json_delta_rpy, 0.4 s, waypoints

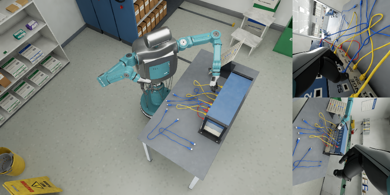R 474 -200 1242, 65 0 -76, 1 100 0, 14, tips 16 26 124, 15 68 125, 6 43 74. L 472 405 946, 39 28 -88, -59 81 -1, 17, tips 15 -25 124, 15 -70 125, 6 -44 74. Base. Camera 1286 -369 2526, -52 9 -85, 31 95 -9

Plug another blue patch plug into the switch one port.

{"right": {"position": {"x": -0.3, "y": -0.1, "z": 0.1}, "thumb": {"thumb_x": -0.1, "thumb_y": 0.1, "thumb_z": 0.0}, "index": {"index_x": -0.2, "index_y": -0.5, "index_z": -0.1}, "middle": {"middle_x": -0.1, "middle_y": 0.2, "middle_z": 0.3}}, "left": {"position": {"x": -52.5, "y": -35.5, "z": 55.2}, "rotation": {"roll": -0.1, "pitch": 0.0, "yaw": 0.0}, "grip": 0.16, "thumb": {"thumb_x": 0.4, "thumb_y": -1.3, "thumb_z": 0.2}, "index": {"index_x": 0.2, "index_y": 2.0, "index_z": 0.2}, "middle": {"middle_x": -0.1, "middle_y": 0.1, "middle_z": 0.2}}, "base": {"forward": -0.1, "left": -0.1, "turn_left": 0.0}}
